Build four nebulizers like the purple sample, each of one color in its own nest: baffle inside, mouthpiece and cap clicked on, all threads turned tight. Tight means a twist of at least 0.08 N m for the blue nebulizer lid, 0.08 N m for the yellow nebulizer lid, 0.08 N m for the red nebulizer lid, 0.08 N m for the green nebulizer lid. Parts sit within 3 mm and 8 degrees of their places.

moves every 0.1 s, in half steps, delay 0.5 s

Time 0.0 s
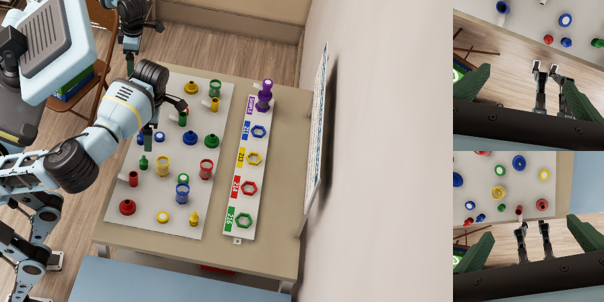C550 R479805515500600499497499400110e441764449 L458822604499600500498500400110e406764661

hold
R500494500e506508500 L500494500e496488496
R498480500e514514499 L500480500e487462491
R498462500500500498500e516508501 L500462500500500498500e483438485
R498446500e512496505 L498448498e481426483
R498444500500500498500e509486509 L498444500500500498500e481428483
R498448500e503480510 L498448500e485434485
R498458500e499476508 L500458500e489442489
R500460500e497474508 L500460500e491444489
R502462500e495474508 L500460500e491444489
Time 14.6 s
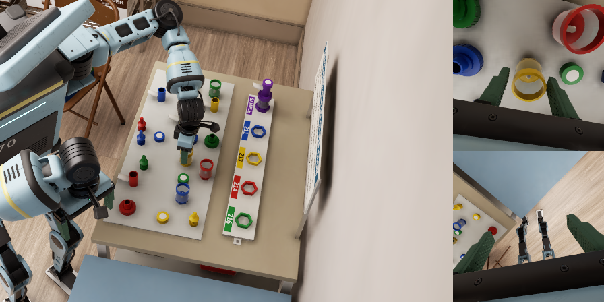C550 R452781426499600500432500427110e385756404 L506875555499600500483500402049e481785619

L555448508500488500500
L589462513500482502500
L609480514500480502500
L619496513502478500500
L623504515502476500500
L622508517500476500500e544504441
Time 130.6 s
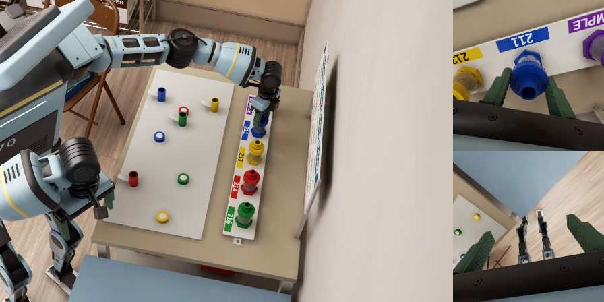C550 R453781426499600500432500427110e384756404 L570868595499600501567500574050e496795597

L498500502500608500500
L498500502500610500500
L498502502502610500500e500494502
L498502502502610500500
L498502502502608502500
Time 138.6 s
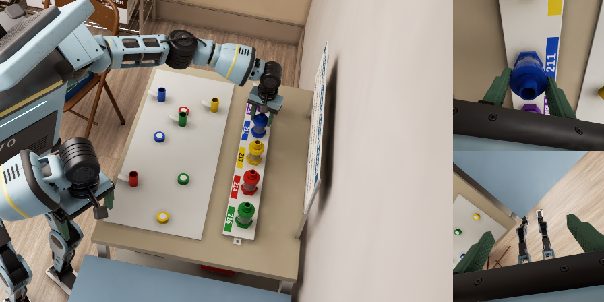C550 R452781426499600500432500427110e385756404 L570868595499600500409499541051e495796597

L498500500500508500500
hold
hold
L500500500500504500517
hold
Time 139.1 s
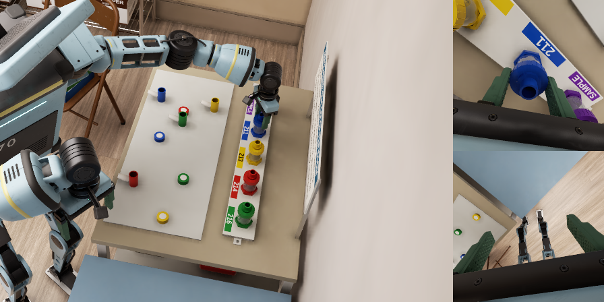C550 R453781426499600500432500427110e385756404 L570869595500600501464499593051e495796597

hold
hold
hold
hold
L498472500e499480512
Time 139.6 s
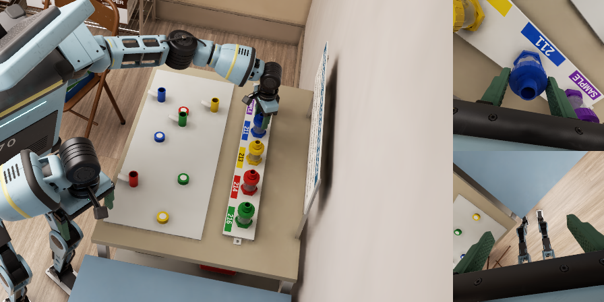C550 R452781426499600500432500427110e385756404 L570869595500600501466499594054e495796597

L494446502500494500500
L475434512500478500500
L449444520500458500484
L424460530500436500500
L406480535498422502500
L397496538498412502500
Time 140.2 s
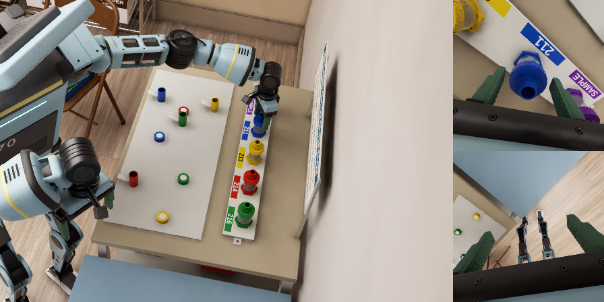C550 R452781426499600500432500427110e385756404 L570868595500600501468499595068e495795598

L394506536500410500500
L391514538500408500500e424442556
L393520538498408502500e425450546
L393522540498408502500
L395522540498410500500
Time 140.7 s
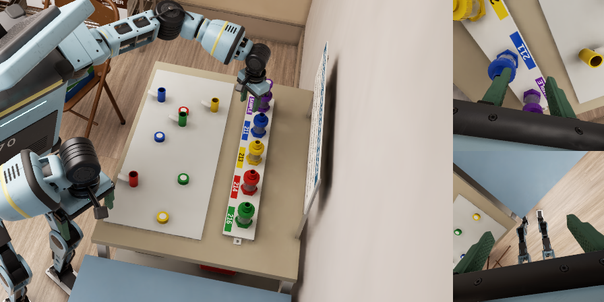C550 R452781426499600500432500427110e385756404 L555854601500600501430499571052e482782618

L395522538498410500500
L395522538498410502500
L397524538500410502500e443460510
L395524540500410502500e444464508
L399522538500412500500e450464504
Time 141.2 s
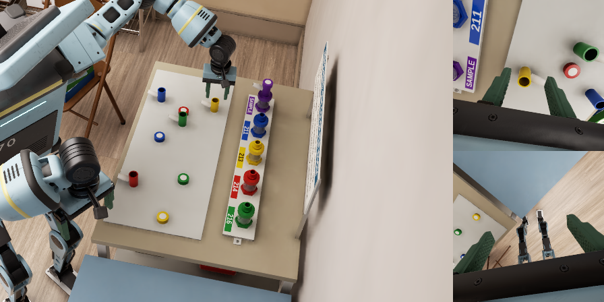C550 R452781426499600500432500427110e384756404 L530857610500600501400500504052e462766632

L402520535500416500500
L422516528500434500500
L445512520500452502500
L471506512500474502500
L490502505
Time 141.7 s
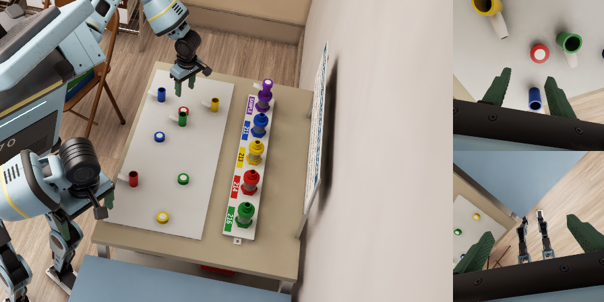C550 R452781426499600500432500427110e385756404 L501863620500600501430500428052e446754635

L500500500500498500500
hold
hold
L500524500500502500500
L502548500500504500500
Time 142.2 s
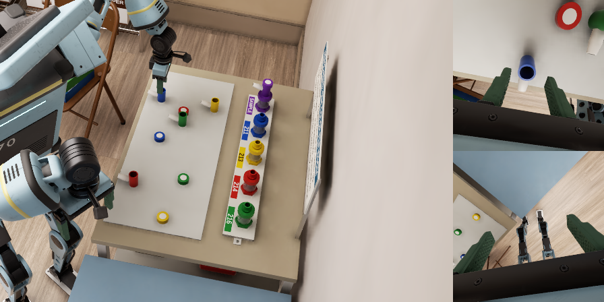C550 R452781426499600500432500427110e384756404 L480867628500600501485501401052e439748635

L502556500
L502548502e526532504
L500526500
hold
L498500500
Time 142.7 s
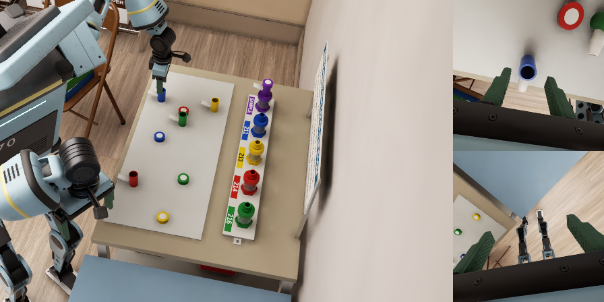C550 R452781426499600500432500427110e384756404 L480869628500600501486501401052e440749635

L500500500500500500466
hold
hold
hold
hold
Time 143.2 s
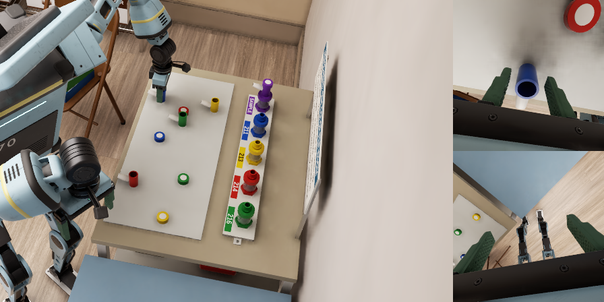C550 R452781426499600500432500427110e384756404 L480878628500600501484501401052e446755636

hold
hold
hold
L500476502
L502452500
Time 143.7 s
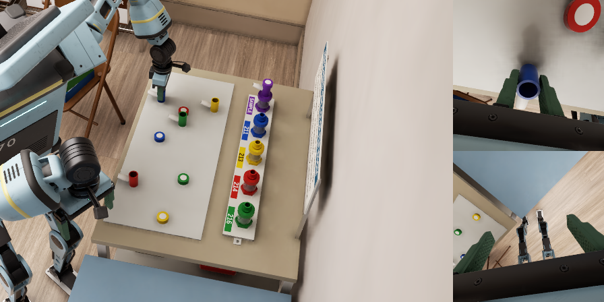C550 R452781426499600500432500427110e385756404 L480878628500600501484501401029e446755636

L516450493
L537462485498500498500
L572468473498500494500
L601468462499500492500
L615470457499500492500e542528497
L619474455499502492500
L621474455497502490500
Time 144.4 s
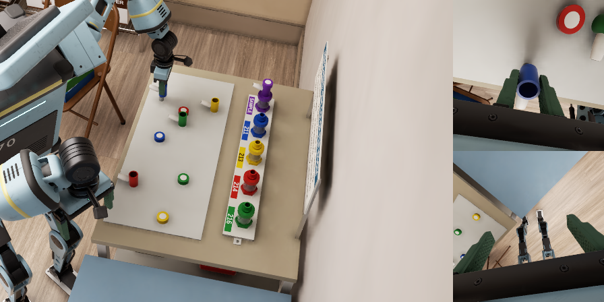C550 R452781426499600500432500427110e385756404 L483870627500600501484501401029e442751635

L621476455497500490500
L623476455499500490500
L621478455499500490500
L621476455499502490500
L623476455499502490500
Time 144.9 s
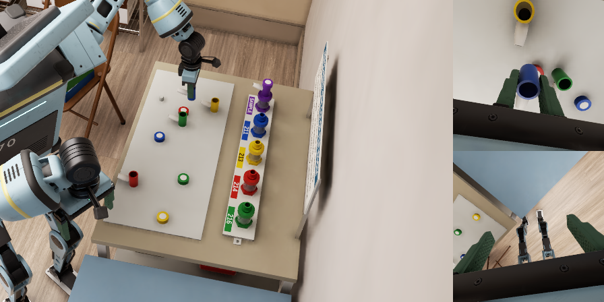C550 R452781426499600500432500427110e385756404 L511862616506600499484500401029e451755634

L621476455499500490500
L615478457499500490500
L592482467499500492500
L568486475500500494500
L535492487
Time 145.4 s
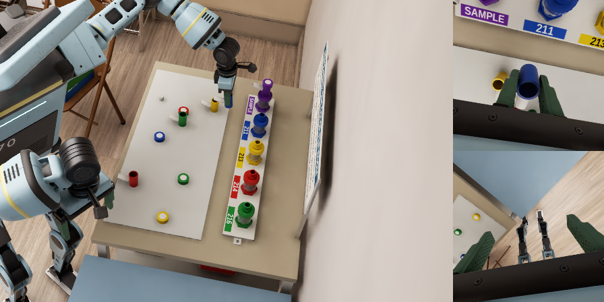C550 R452781426499600500432500427110e385756404 L544856604515599498483500401029e468767629

hold
hold
L500500502
hold
L500502500
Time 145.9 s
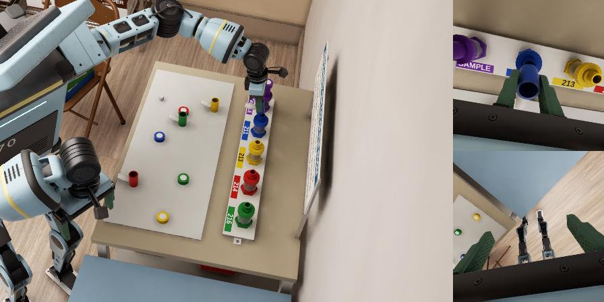C550 R453781426499600500432500427110e385756404 L567851596520598497483500401029e483782617

L500508500500498500500
L502514500502494502500
L502514500
L502510500
L504506500
